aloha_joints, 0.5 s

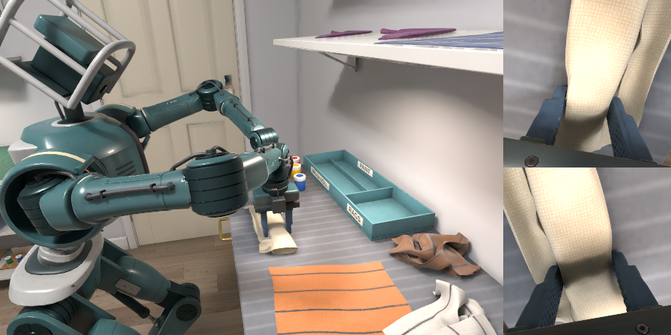R joints 101 24 -108 93 100 -76 -23, 470 -74 18, 0 1 -100, 100 0 0, 50. L joints 105 17 -113 91 105 -72 -22, 469 45 19, 0 -1 -100, -100 -1 0, 41. Torso joints 268. Base. Camera 345 -774 498, 9 92 -39, 99 -13 -7
[1.837, 0.303, -1.978, 1.580, 1.841, -1.249, -0.384, 0.37, 1.766, 0.417, -1.883, 1.629, 1.746, -1.321, -0.409, 0.45, 0.268, 0.000, 0.000, 0.000]

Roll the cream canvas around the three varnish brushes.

[1.884, 0.301, -1.975, 1.575, 1.868, -1.265, -0.395, 0.37, 1.797, 0.422, -1.860, 1.626, 1.758, -1.349, -0.416, 0.41, 0.267, 0.000, 0.000, 0.000]
